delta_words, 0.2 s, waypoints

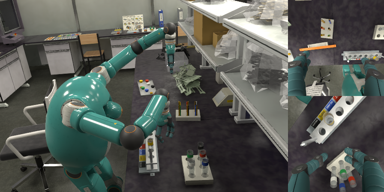R 48 729 1070, 3 100 2, 67 -3 74, 42, tips 0 -30 145, 12 29 147, -12 29 146. L 127 500 1481, 0 100 -1, -8 -1 -100, 126, tips 0 75 145, 12 -74 147, -12 -74 147. Base. Camera 1702, -3 42 91, 100 8 0

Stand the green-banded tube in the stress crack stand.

R right 44 down 6 near 26 tipnear 1t500500500i500500500m500500500 L right 0 B500500500
